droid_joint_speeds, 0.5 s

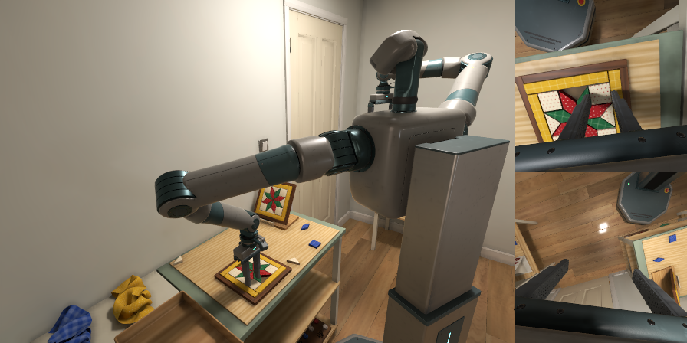R joints -26 122 39 110 120 -88 37, 489 -409 532, 0 0 -100, 0 100 0, 128. L joints 61 82 -115 130 46 -55 88, 282 433 53, 0 0 -100, -41 91 0, 42. Torso joints 842. Base. Camera -470 687 763, 88 -36 -32, -39 -92 -6

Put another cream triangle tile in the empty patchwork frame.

[0.00, 0.00, 0.00, 0.00, 0.00, 0.00, 0.00, 0.00, 0.23, 0.06, 0.20, -0.41, 0.58, -0.01, -1.26, 0.67, 0.000, 0.000, 0.000, 0.000]
